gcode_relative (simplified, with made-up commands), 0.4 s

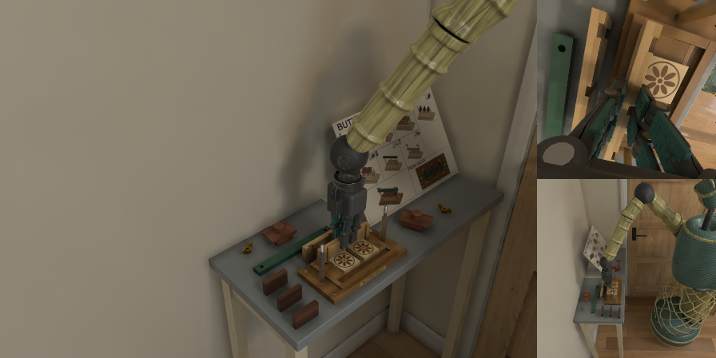R 713 -27 68, 0 2 -100, -96 26 1, 13. Camera 301 778 805, 53 -66 -53, -80 -59 -6

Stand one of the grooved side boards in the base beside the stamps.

G91 G1 X0.6 Y1.1 Z-4.0 A-1.4 B0.0 C0.0 S7.2
